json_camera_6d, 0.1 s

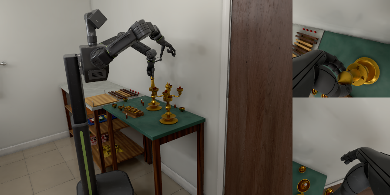R 152 -301 1678, 6 96 29, 95 -14 28, 81, tips 13 -11 103, 20 89 104, 5 90 105, -8 34 56, -18 33 50. L 52 -168 1970, 2 99 -16, 6 -16 -98, 27, tips 13 -20 105, 20 -61 105, 5 -60 105, -8 -34 52, -17 -34 47. Base. Camera 695, -6 -95 -29
{"right": {"position": [0.152, -0.301, 1.678], "rotation": [-0.305, -0.259, 0.917, 0.950, -0.145, 0.275], "gripper": 0.081, "thumb": [0.013, -0.011, 0.103], "index": [0.020, 0.089, 0.104], "middle": [0.005, 0.090, 0.105], "ring": [-0.008, 0.034, 0.056], "little": [-0.018, 0.033, 0.050]}, "left": {"position": [0.052, -0.168, 1.970], "rotation": [0.998, -0.013, 0.065, 0.062, -0.162, -0.985], "gripper": 0.027, "thumb": [0.013, -0.020, 0.105], "index": [0.020, -0.061, 0.105], "middle": [0.005, -0.060, 0.105], "ring": [-0.008, -0.034, 0.052], "little": [-0.017, -0.034, 0.047]}, "base": [0.000, 0.000, 0.000]}

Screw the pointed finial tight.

{"right": {"position": [0.152, -0.301, 1.678], "rotation": [-0.305, -0.258, 0.917, 0.950, -0.144, 0.275], "gripper": 0.081, "thumb": [0.013, -0.010, 0.103], "index": [0.020, 0.089, 0.104], "middle": [0.005, 0.090, 0.105], "ring": [-0.008, 0.034, 0.056], "little": [-0.018, 0.033, 0.050]}, "left": {"position": [0.054, -0.167, 1.969], "rotation": [0.856, 0.166, -0.490, -0.466, -0.163, -0.870], "gripper": 0.013, "thumb": [0.013, -0.033, 0.102], "index": [0.019, -0.054, 0.104], "middle": [0.005, -0.053, 0.103], "ring": [-0.008, -0.034, 0.050], "little": [-0.017, -0.034, 0.045]}, "base": [0.000, 0.000, 0.000]}
